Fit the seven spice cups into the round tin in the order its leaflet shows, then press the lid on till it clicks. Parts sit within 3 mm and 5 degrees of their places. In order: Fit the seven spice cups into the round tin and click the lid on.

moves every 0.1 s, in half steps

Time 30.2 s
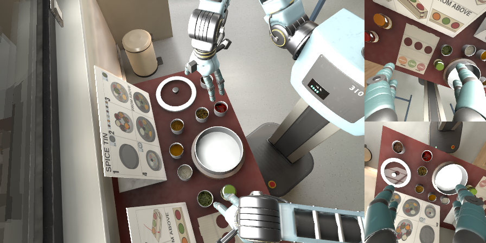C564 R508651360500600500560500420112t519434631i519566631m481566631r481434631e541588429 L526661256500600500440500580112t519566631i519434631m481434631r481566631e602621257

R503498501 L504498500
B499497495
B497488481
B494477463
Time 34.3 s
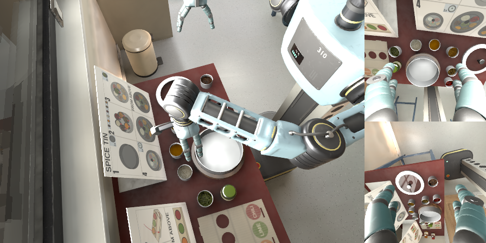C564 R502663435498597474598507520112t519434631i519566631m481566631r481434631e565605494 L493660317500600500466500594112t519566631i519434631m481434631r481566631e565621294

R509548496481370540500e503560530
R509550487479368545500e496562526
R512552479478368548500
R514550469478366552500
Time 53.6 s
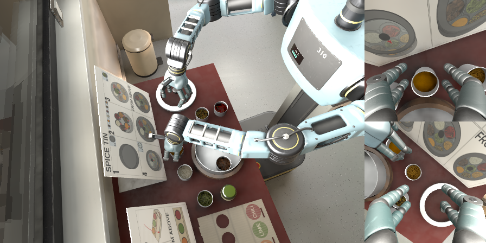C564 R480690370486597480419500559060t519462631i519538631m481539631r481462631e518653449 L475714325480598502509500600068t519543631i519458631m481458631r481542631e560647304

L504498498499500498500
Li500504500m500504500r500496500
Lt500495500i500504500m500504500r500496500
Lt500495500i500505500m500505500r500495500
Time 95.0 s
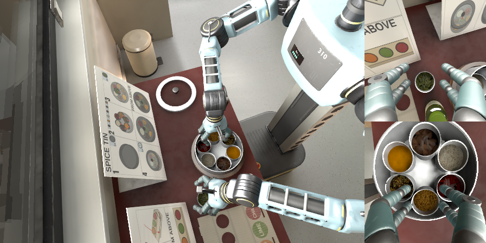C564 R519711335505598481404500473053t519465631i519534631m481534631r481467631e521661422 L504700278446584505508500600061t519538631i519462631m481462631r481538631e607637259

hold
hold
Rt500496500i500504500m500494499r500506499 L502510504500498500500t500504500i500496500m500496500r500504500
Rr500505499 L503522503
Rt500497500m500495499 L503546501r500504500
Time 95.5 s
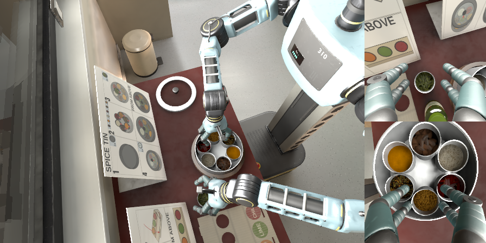C564 R519711335505598480404500473058t519462631i519536631m481534631r481466631e521661422 L504702278446584504508500600065t519541631i519459631m481460631r481540631e606637259

Rm500496499r500504499 L503562501
Rm500497499r500503499 L501562502
R501500502m500497499 L503550503
Rm500498499r500502499 L503528503499500503500
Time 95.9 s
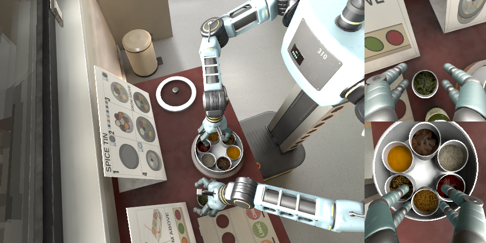C564 R519711335505598481404500473060t519462631i519538631m481535631r481465631e521661422 L504712278446584504507500600068t519542631i519458631m481458631r481542631e605640260

Rm500499499r500501499
Rm500499500
Rm500500501r500500501
Rr500499500
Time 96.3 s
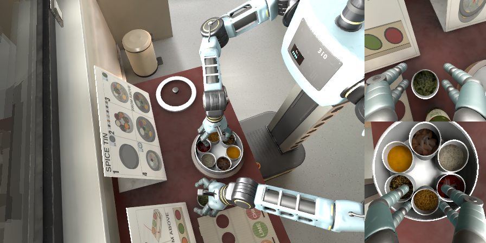C564 R519711335505598480404500473060t519462631i519538631m481536631r481465631e521661422 L504713278445584504507500600068t519542631i519458631m481458631r481542631e605641260

Rm500501500
R501498502499500498500m500502500r500498500
Rr500497500
Rm500502500
hold
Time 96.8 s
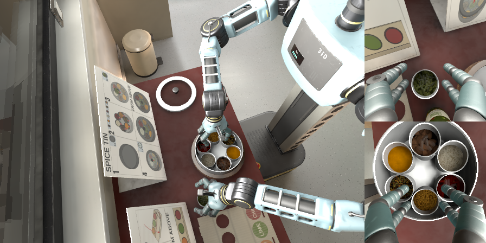C564 R519711335506598480404501473060t519462631i519538631m481537631r481463631e521661422 L504713278445584504507500600068t519542631i519458631m481458631r481542631e605641260

hold
R502490504m500501500 L501498502499500498500t500495500i500505500m500506500r500495500
R502478505499500503500
R500456509 Lt500495500r500495500
R497444512501504502500 Lt500495500i500505500m500505500r500495500
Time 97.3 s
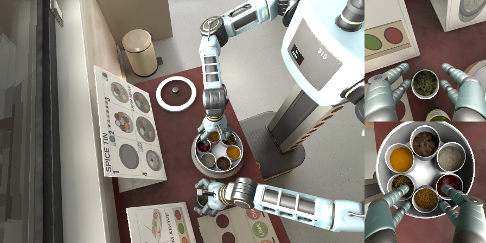C564 R519709335505598480404500473060t519462631i519538631m481538631r481462631e521660423 L504713278446584504507500600060t519538631i519462631m481463631r481538631e604641260

R484446527503510501500 Lt500496500i500505500r500495500
R471458546504520500500 Lt500493499i500511499m500512499r500488499
R448476574507534501500 Lt500485497i500523495m500524495r500476495
R431490600511546499500 Lt500482496i500528492m500530492r500470492
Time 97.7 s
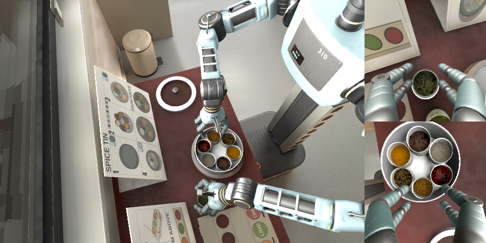C564 R516702339504598481402500479060t519462631i519538631m481538631r481462631e519657427 L504713277446584504507500600047t519532631i519469631m481466631r481535631e604641260

R417498622513554500500e494502584 L502488504t500504501i500494501m500501500r500498500
R410500634513560500500e498498591 L502472504i500485503
R407502642515562500500 L503444507
R405500643514564498500 L505420515
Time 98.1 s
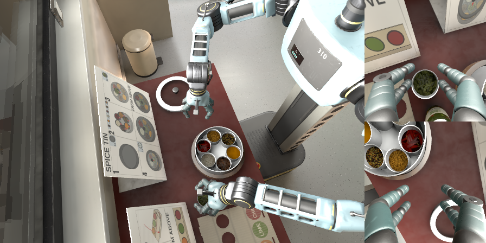C564 R502701358499599487400500509060t519462631i519538631m481538631r481462631e518656442 L504711277446584504507500600042t519531631i519473631m481465631r481535631e605640260

R404502645515562495500 L510408537500504500500r500497500
R406502644515562495500 L518408564500506500500r500496500
R412502635513556494500 L530430599500512500500m500503500e506470499
R423504619511550495500 L539450629500514500500e495474502
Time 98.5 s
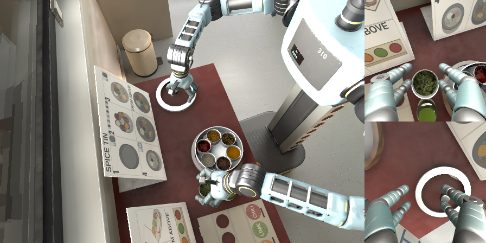C564 R485702383498600496411501546060t519462631i519538631m481538631r481462631e520654455 L506696286446584505510500600050t519533631i519467631m481465631r481535631e608636259

R442510590507538497500 L547474650500516500500m500504500r500495500e479482507
R460516562506526499500 L551490659501518497500
R478514534504514500500 L550502653501518497500m500505500
L545510636502516499500r500495499
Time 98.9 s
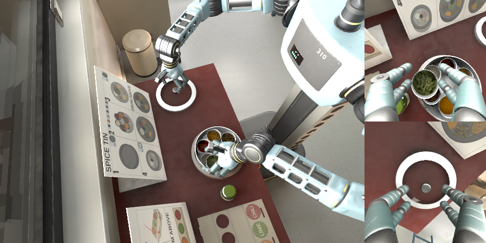C564 R478703395500600499420501560060t519462631i519538631m481538631r481462631e521654459 L512693307446584509517501598050t519533631i519467631m481465631r481534632e604633260

L535524605502512499500m500506500
R503500501 L526534572
L517530541502506499500m500507499r500495499
Lr500494499
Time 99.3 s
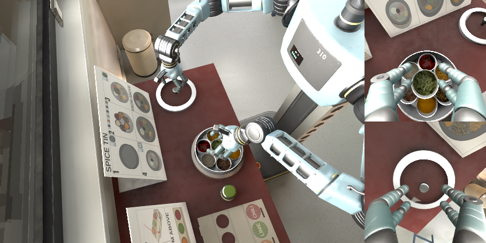C564 R477704396500600500421500561060t519462631i519538631m481538631r481462631e521654459 L518697323448584512523500597050t519533631i519467631m481465632r481535631e598635262

hold
Lm500507499
L503500501r500493499
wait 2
Lm500508499
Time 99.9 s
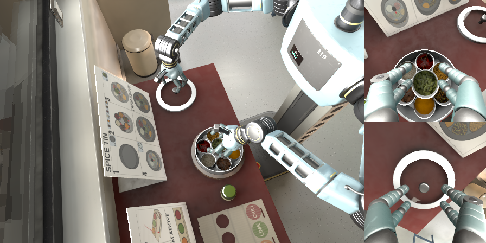C564 R477704396500600500421500561060t519462631i519538631m481538631r481462631e521654459 L518698324448584514525500597050t519533631i519467631m481466631r481535631e598635262

L502500499r500492499
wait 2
L502498499
L504500498498500501500t500502500i500498500m500507499r500493500
L504502498
L504506498m500506499
L504510498r500494499
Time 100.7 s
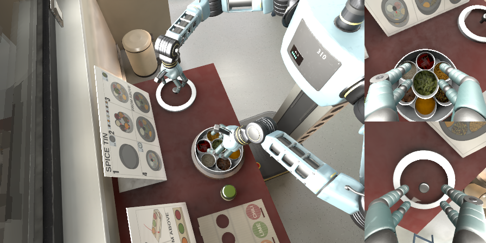C564 R477704396500600500421500561060t519462631i519538631m481538631r481462631e521654459 L518699324448584513525500597053t519535631i519466631m481466631r481535632e598635262

L502514499
L503514501
L503516501
L503514501m500506499
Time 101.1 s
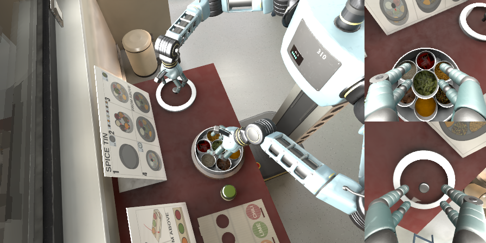C564 R477704396500600500421500561060t519462631i519538631m481538631r481462631e521654459 L518701324448584513525500597053t519535631i519465631m481466631r481535631e598636262

L503514501r500494499
L503514501
L503514501m500505499
L502514499
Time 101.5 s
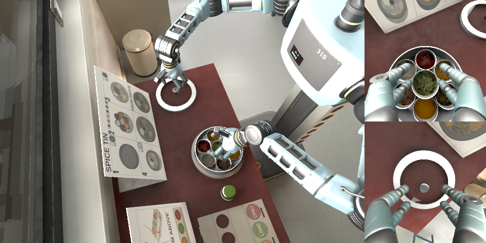C564 R477704396500600500421500561060t519462631i519538631m481538631r481462631e521654459 L518703324448584513525500597053t519535631i519465631m481465631r481535631e598638262

L502514499
L502514499m500505499
L503514501
L503512501r500495499
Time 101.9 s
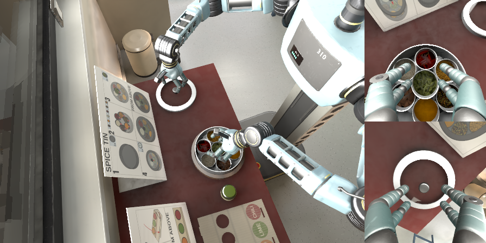C564 R477704396500600500421500561060t519462631i519538631m481538631r481462631e521654459 L518706324448584513525500597053t519535631i519465631m481465631r481534631e597639262

hold
hold
hold
hold
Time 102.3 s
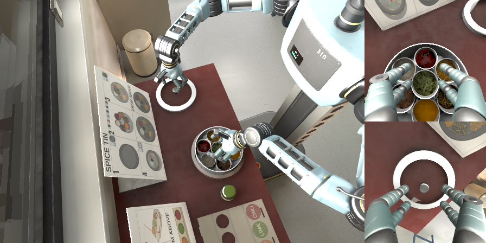C564 R477704396500600500421500561060t519462631i519538631m481538631r481462631e521654459 L518707324448584513525501597053t519535631i519465631m481465631r481535631e597639263

hold
Lm500505500
Lr500496500
R504500498t500506500i500494500m500494500r500506500 Lt500504500i500496500m500501500r500499500
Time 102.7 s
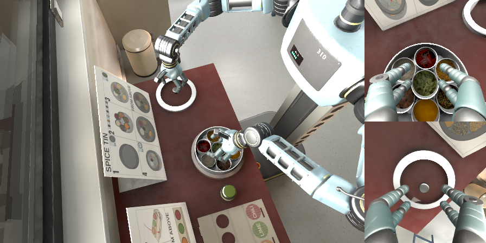C564 R477704396500600500421500561060t519462631i519538631m481538631r481462631e521654459 L519707324448584513525500597053t519535631i519465631m481465631r481535631e597639263

R505510498500502500500t500512500i500488500m500488500r500512500 Lm500501500r500500501
R505522498t500512500i500488500m500488500r500512500 Lt500503500m500500501r500501500
R506546499t500512500i500488500m500488500r500512500 Lm500499500
R504562500m500492500 Lr500501500
